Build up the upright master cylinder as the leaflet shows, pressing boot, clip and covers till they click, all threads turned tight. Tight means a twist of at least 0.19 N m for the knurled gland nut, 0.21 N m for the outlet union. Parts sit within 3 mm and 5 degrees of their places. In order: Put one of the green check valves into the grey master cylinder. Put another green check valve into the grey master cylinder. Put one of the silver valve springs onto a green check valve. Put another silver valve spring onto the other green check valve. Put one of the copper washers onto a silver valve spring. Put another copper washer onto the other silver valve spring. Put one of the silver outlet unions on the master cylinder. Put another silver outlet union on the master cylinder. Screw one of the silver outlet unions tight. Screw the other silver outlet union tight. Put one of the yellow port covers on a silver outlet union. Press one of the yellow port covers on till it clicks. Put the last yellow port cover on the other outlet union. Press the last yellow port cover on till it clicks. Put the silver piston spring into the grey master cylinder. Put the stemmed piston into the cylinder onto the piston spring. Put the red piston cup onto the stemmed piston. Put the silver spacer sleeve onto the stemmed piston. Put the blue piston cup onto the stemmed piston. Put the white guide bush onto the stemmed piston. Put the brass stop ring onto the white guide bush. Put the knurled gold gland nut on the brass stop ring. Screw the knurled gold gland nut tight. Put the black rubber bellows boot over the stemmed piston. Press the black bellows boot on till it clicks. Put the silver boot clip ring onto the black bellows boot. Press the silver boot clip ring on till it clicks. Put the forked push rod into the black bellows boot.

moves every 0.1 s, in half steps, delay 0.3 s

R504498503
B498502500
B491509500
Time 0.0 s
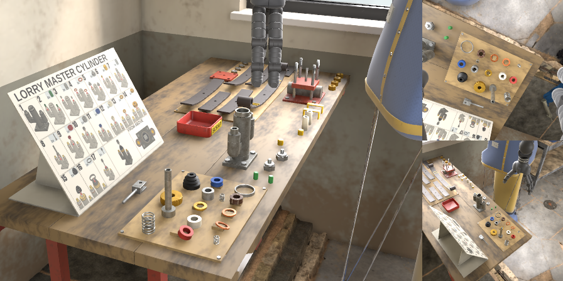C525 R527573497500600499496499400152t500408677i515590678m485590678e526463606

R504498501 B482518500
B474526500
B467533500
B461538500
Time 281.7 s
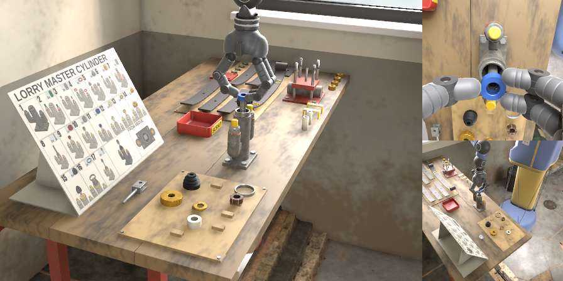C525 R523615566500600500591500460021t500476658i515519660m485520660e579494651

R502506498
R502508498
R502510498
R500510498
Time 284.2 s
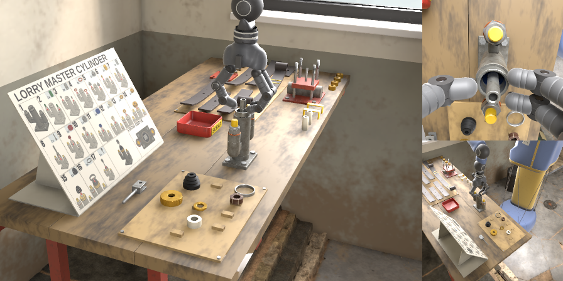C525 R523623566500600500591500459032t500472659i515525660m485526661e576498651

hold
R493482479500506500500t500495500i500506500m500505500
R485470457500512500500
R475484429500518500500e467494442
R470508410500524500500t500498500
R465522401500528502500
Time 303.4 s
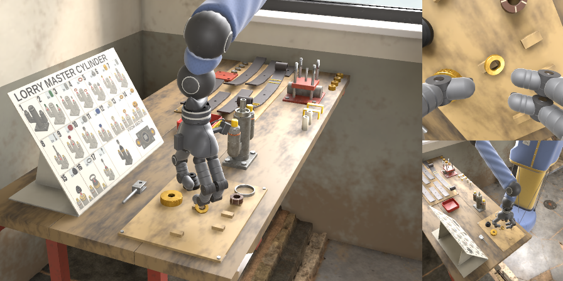C525 R494648498500600500553500415037t500469659i515529660m485529660e548524584

R512496490514434502500
R511498492516432501500
R511498494516432501500
R511500494518432499500
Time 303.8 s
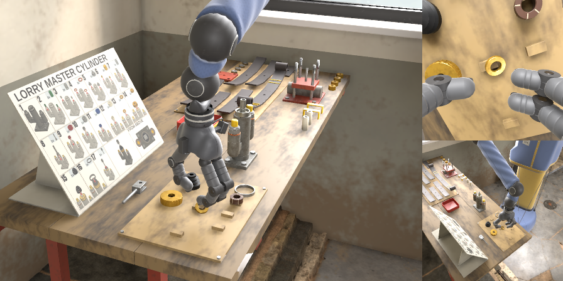C525 R495648497498600505573505431038t500469659i515529660m485529660e548520580

R509498495519432497500e511470431
R511498492519434493500e513472429
R511496494519434493500e512478435
R511500494520434491500e506502452
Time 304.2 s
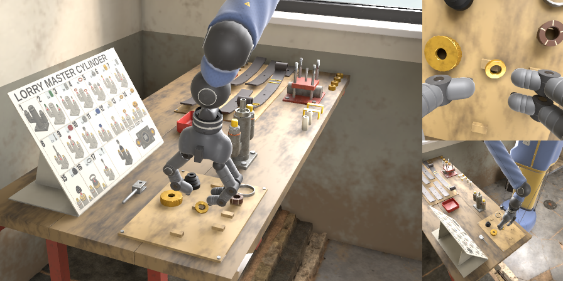C525 R497648496493599515597510476038t500469659i515529660m485529660e550513569

R511498494522434489500e506508452
R511502494522434487500e512498439
R509498493524436488500e511502445
R511498492525436486500e508512453
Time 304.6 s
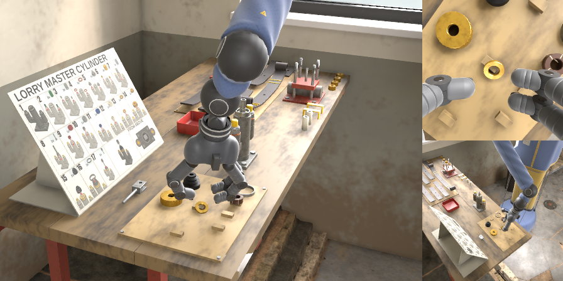C525 R499648496489596524596505526038t500469659i515529660m485529660e553508557

R513500492525438484500
R511500494523446483500
R507498495514468490500
R502498498505488497500
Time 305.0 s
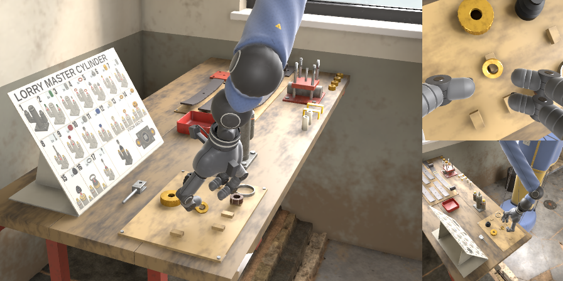C525 R501649495484593534573488568038t500469659i515529660m485529660e555507547

R502498500
hold
hold
R502496498
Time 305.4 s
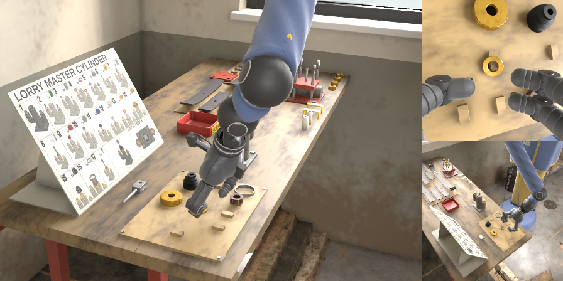C525 R502649494482591538556477580038t500469659i515529660m485529660e557506539

R497502504
R490514515500500498500e490524513
R486524522498500498500e479544529
R487526520498500498500e478550533
R493524517498500498500e485540518
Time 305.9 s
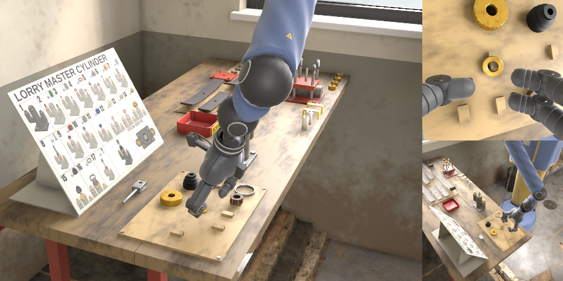C525 R501649495482591538557478579038t500469659i515529660m485529660e557506539

R496518512500500498500
R499510504
R502504500
hold
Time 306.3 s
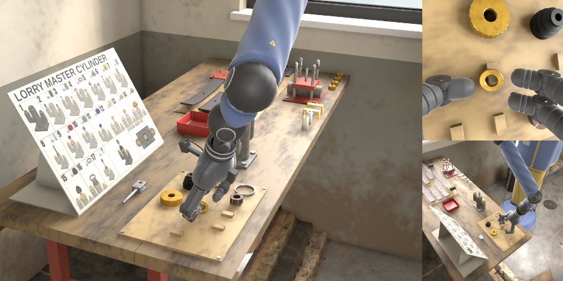C525 R498655499484591537556477580038t500469659i515529660m485529660e553514545

hold
hold
hold
Rt500506500i500496500m500496500
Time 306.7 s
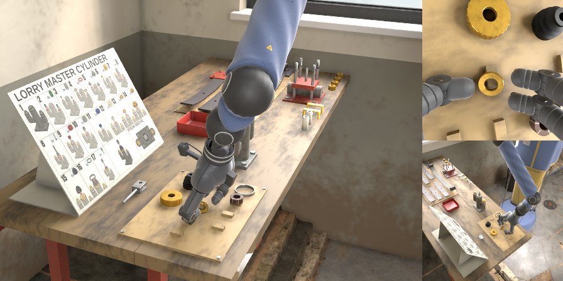C525 R498657500484591538556477579037t500469659i515529660m485529660e553515545

Ri500495500m500495500
Rt500505500i500495500
Rt500503500i500495500m500495500
Ri500495500m500495500
Rt500502500i500495500
Rt500503500i500495500m500495500
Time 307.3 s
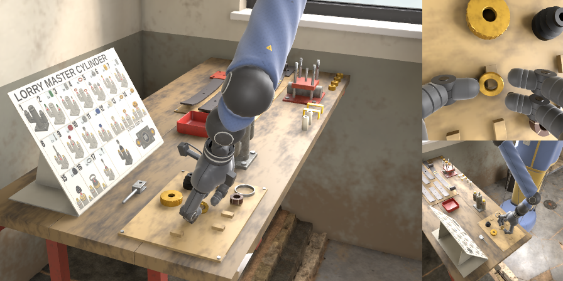C525 R498657500484591538556477579028t500474659i515525660m485525660e553515545

Rt500504500i500495500m500495500
Rt500499500i500495500m500500501
Rt500500499i500499500m500499499
Rt500502498i500499499m500498499
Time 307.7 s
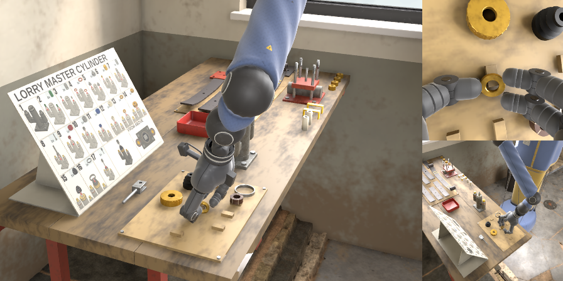C525 R498657500484591538556477579020t500477659i515519660m485520660e553515545

Rm500498499
Rt500503499i500499499m500497499
hold
Rt500503499
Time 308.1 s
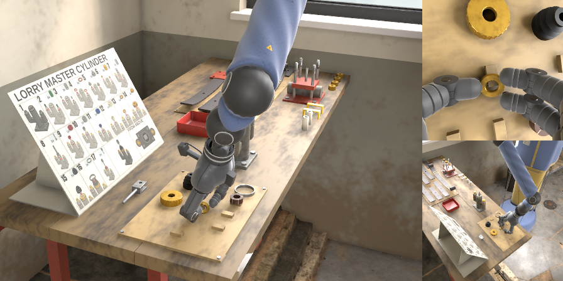C525 R498657500484591538556477579019t500476659i515517660m485520660e553515545

hold
hold
R508476503496508501500i500498499
R515456510491520505500
R519444535484538510500
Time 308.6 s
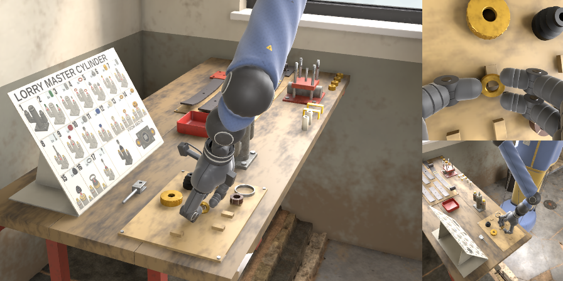C525 R498657500484591538556477579019t500477659i515517660m485520661e553515545

R525444559478552513500t500504499
R528442577474562512500
R529442584474566510500m500496498
R529446586474566508500e509484657
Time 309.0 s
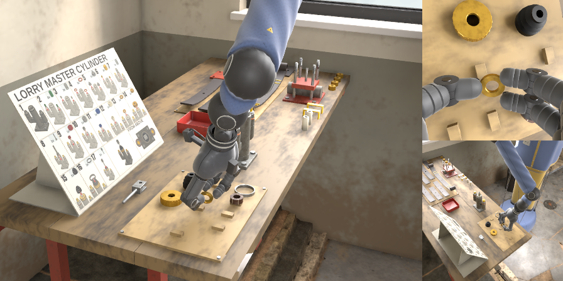C525 R501648504487594533572486568019t500477659i515517660m485520661e552508563

R529446584475568506500e518488655
R529444582477568502500
R529444582478568500500e536482640
R529446584478570498500e546470629
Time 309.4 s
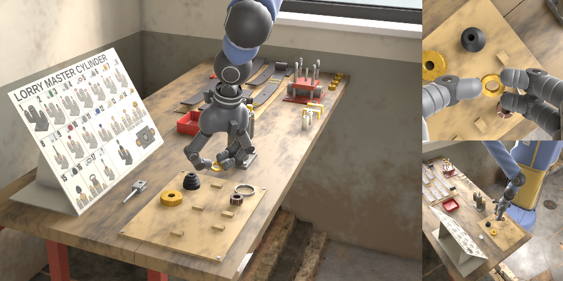C525 R506638519491597521594501535019t500477659i515517660m485520661e553504588

R529444582480566497500e550480628
R530444580486548496500e548492615
R530446580493530495500e549490599
R527452571497514495500e544484576
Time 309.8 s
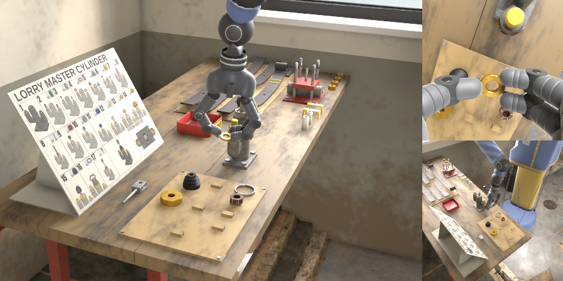C525 R513627537496600507599505484019t500477659i515517660m485520661e561499619

R525460561e539486561
R519476548e528494543
R515494533e518502529
R508502515
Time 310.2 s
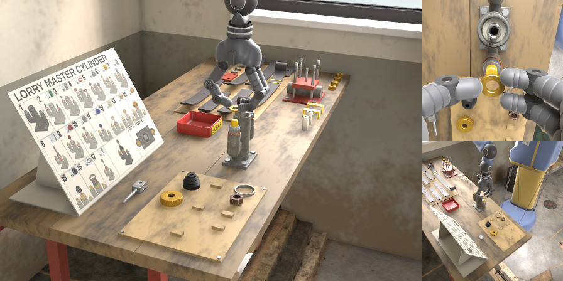C525 R519616553500600500591500460019t500477659i515517660m485520661e572495641

R503498505
hold
hold
R502498498
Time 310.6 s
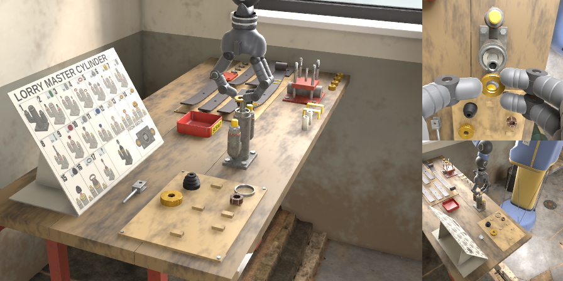C525 R522614561500600500592500460019t500477659i515517660m485520661e576494648

R504498503
R505498505
R505498507
R505498505
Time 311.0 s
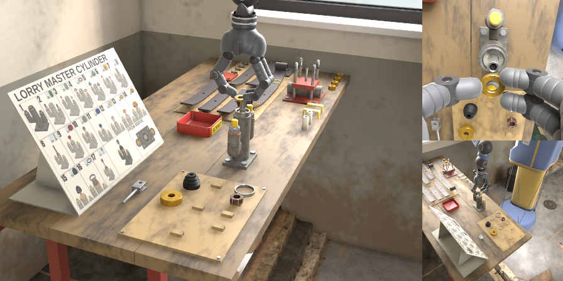C525 R522614562500600500592500460019t500477659i515517660m485520661e577494648

R505498505
R507498505
R507498507
R507498507
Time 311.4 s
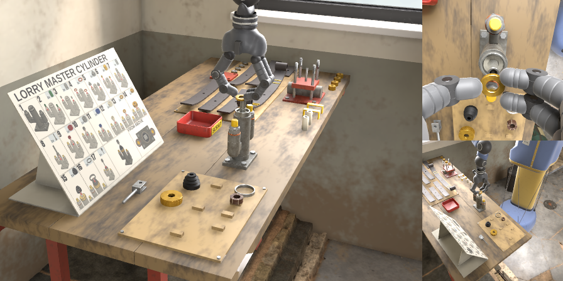C525 R522614563500600500591500460019t500477659i515517660m485520661e577494649

R505500505
R504502503
R502502500
R502502498
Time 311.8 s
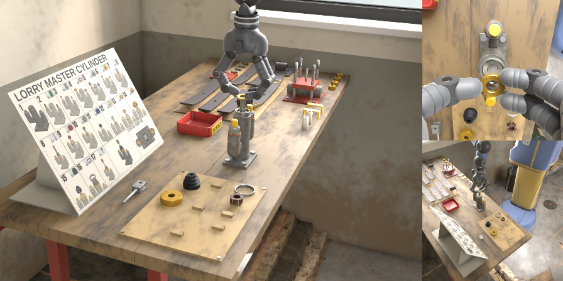C525 R523614565500600500592500460019t500477659i515517660m485520661e578494651

R502502498
R502504498
R502504498
R503504496
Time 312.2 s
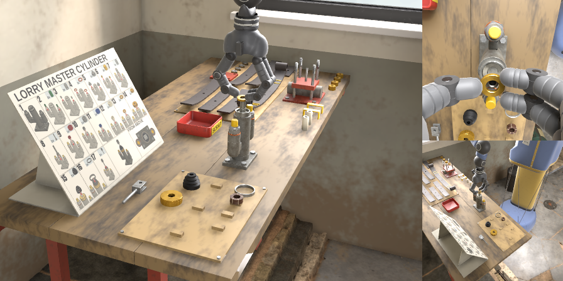C525 R523615565500600500592500460019t500477659i515517660m485520661e578495651

R503504496
R502508498
R502508498
R502506498t500503498m500498499
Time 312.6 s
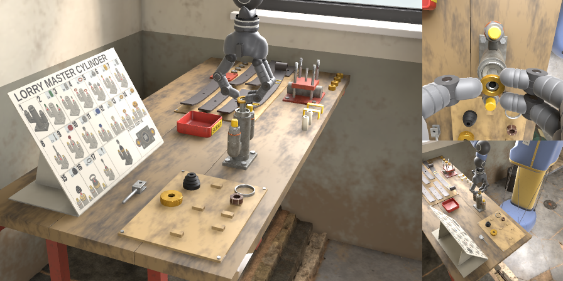C525 R523616565500600500592500460018t500477659i515517660m485520660e578496651

R502506498
R502506498
R502506498
R502504498
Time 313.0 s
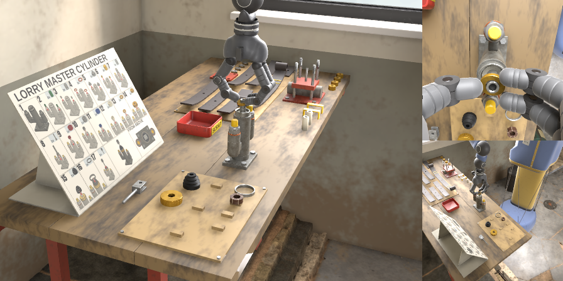C525 R523618565500600500592500460018t500477659i515516660m485519660e578497652

R502502498
hold
Ri500498499
hold
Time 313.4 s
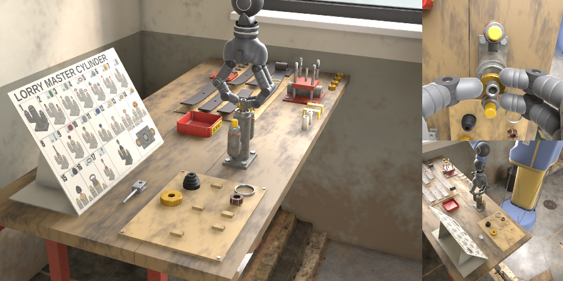C525 R523620565500600500591500460018t500477659i515516660m485519660e577498652

Rm500498500
Rt500501500i500499500m500499500
Rt500499500i500501500m500501500
Rt500498500i500502500m500503500
Rt500496500i500504500m500504500
Rt500495500i500505500m500505500
Rt500497500
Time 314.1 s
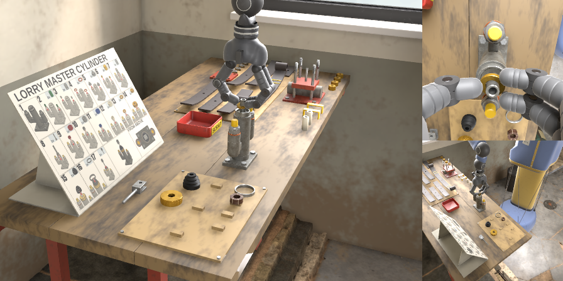C525 R523620565500600500591500460018t500477659i515517660m485519660e577498652

Rt500499500i500504500
Rt500501500i500503500
Rt500501499
hold
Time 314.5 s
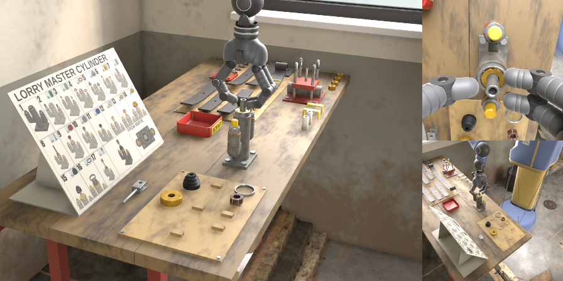C525 R523620565500600500591500460027t500473659i515521660m485524660e577498652

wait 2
Rt500498503i500503503m500502503
Rt500484514i500517513m500516513
Rt500462521i500540520m500540520
Rt500447515i500550515m500550515
Rt500457505i500543505m500543505
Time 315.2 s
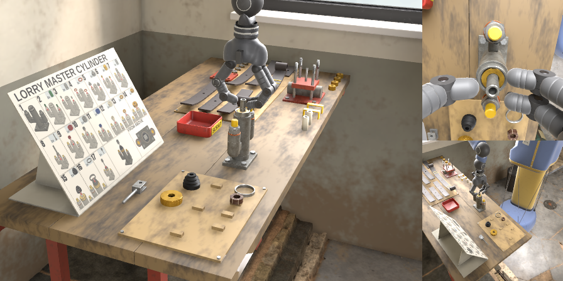C525 R523620565500600500592500460029t500473659i515525661m485525661e577498652

Rt500473497
Rt500487497i500515498m500514497
Ri500508498
Ri500504499
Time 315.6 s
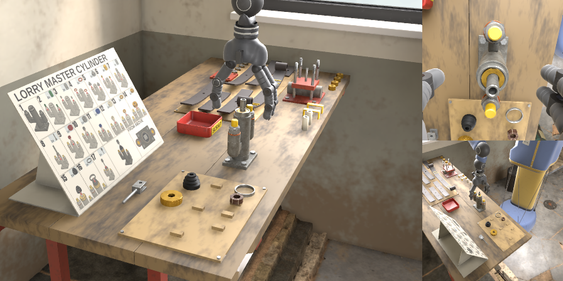C525 R523620565500600500591500460133t500421680i515576681m485576681e577498652

R496500489t500509500i500491500m500492500
R486506473t500512500i500488500m500489500e482504475
R474512459t500511499i500489499m500489499e472508461
R468516450t500508499i500490499m500490499e465514452
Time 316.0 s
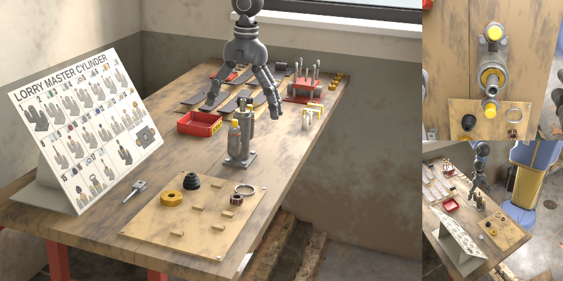C525 R523620565500600500592500460152t500408677i515590678m485589678e577498652

R464520448t500507500i500489500m500489500e464518450
R462520445t500506500i500488500m500488500e464518446
R461518443t500506500i500488500m500488500
R461518443t500507500i500489500m500488500
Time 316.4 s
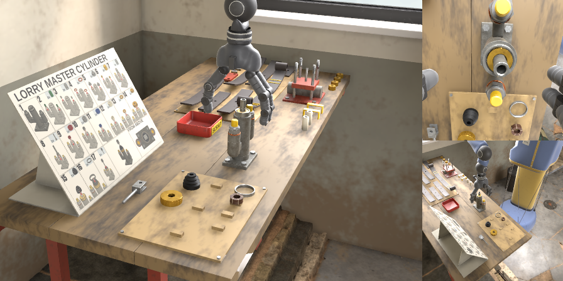C525 R517624557501600500591499460128t500423677i515574678m485573678e570500641

R461518443t500508500i500488500m500488500
R463520443t500508500i500488500m500488500
R463520443t500509500i500488500m500488500
R461518443500498502500t500509500i500488500m500488500
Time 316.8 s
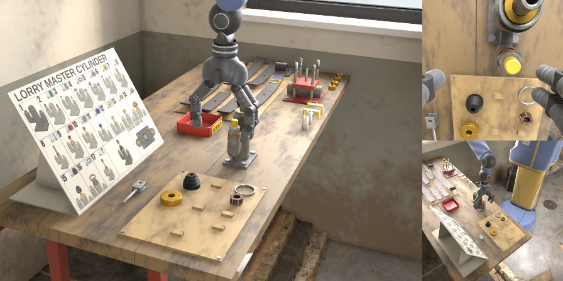C525 R509628547501600500592499460108t500430677i515561678m485560678e564503631

R461518443t500510500i500488500m500489500e474520435
R463520443t500510500i500495500m500495500e476522435
R461518443t500509500i500495500m500496500e478524436
R461520443t500511500e478528434
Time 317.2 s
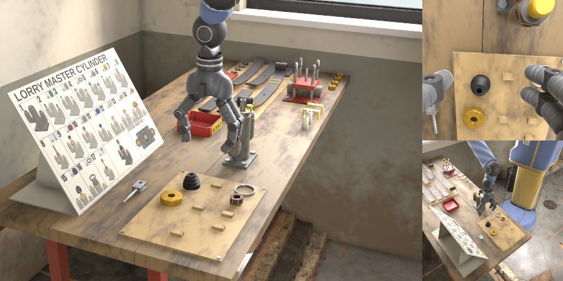C525 R500632535501600500592499460083t500441677i515546678m485546678e558507618

R461520443t500500499i500499500m500499500
R462518445t500503499i500496499m500495499
R466516448t500504500i500499500m500499500
R469516452t500505500
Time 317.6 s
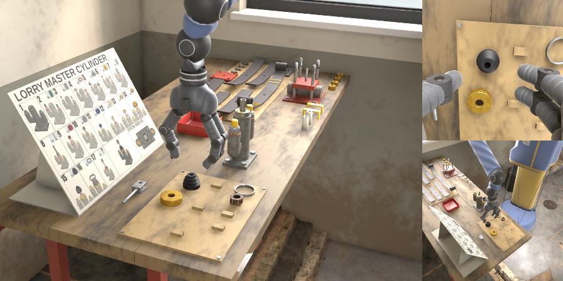C525 R491637523501600500592499460064t500453677i515539678m485539678e553511603

R472514459t500505500
R477512464t500501500i500499500m500499500
R480508471t500504499i500496499m500496499
R484506475t500502500i500501500m500501500
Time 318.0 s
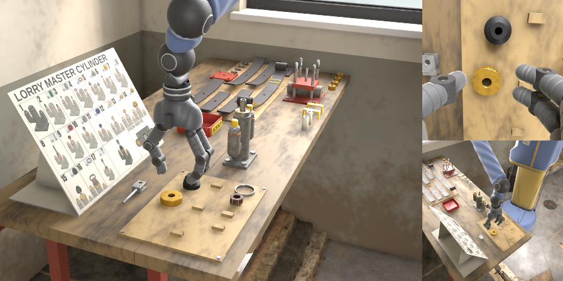C525 R483641512501600500592499460058t500457676i515538678m485537678e550517590

R491502482m500501500
R497500491i500502500
Ri500501500m500501500
R502498498
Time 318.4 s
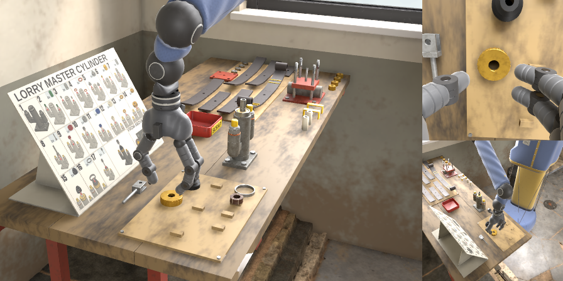C525 R478644506501600500592499461053t500461676i515536678m485536678e548520581

hold
R506506503
R508518511
R511528518
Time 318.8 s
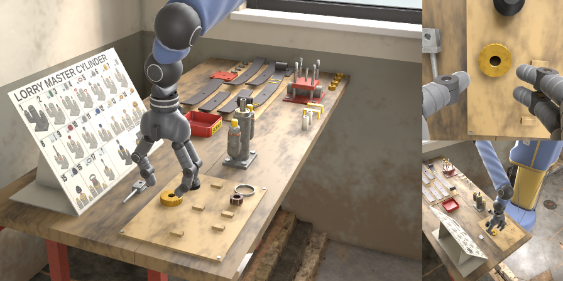C525 R478644505500600500592500461055t500461676i515538678m485538678e548520580

R510530516
R509528509
R506522501e499514496
R504512499
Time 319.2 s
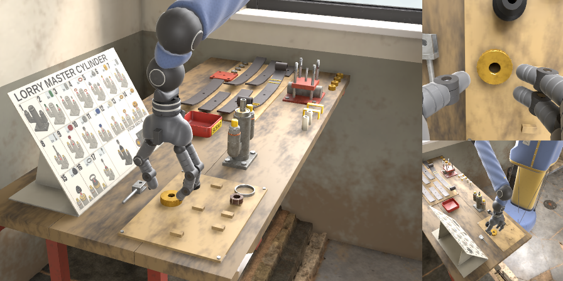C525 R479648507500600500592500461055t500461676i515538678m485538678e548522582

hold
hold
R500498498
hold
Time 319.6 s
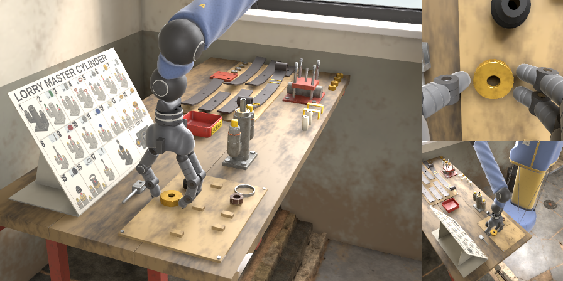C525 R480653509500600500592500461055t500461676i515538678m485538678e548525583

R502498498t500505500i500495500m500495500
hold
Rt500505500i500495500
Rt500505500i500495500m500495500
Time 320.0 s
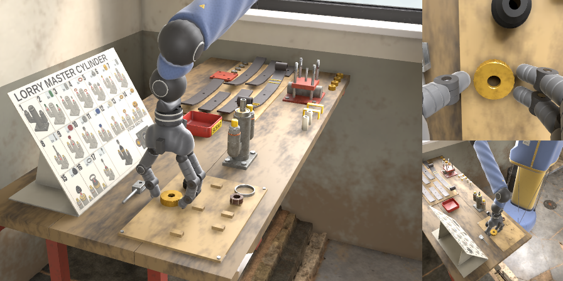C525 R479653509500600500592500460054t500461676i515538678m485538678e548525583

Rt500499500i500495500
Ri500501500m500495500
Rt500505499i500498499m500498499
Rt500511498i500495499m500496499
Rt500515496i500491498m500494498
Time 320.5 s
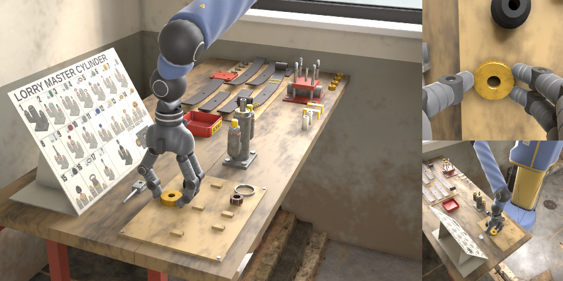C525 R480653509500600500592500461044t500465677i515532678m485531678e548525583

Rt500512497m500492498
Rt500512497i500490498m500491498
hold
hold
